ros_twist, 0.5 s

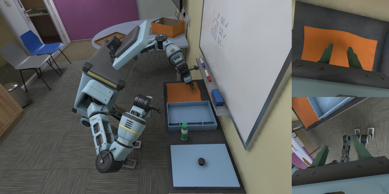R 363 -186 157, -2 55 -83, -5 -83 -55, 70. L 613 193 49, 40 4 -91, 11 -99 0, 40. Base. Camera 563 -837 855, -23 72 -65, 97 20 -13

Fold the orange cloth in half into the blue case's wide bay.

right_twist: {linear: {x: 0.024, y: 0.224, z: -0.013}, angular: {x: -0.35, y: -0.19, z: 0.06}}
right_gripper: {position: 0.051}
left_twist: {linear: {x: 0.011, y: -0.010, z: -0.012}, angular: {x: 0.00, y: -0.03, z: 0.00}}
left_gripper: {position: 0.040}
cmd_vel: {linear: {x: 0.000, y: 0.000}, angular: {z: 0.000}}
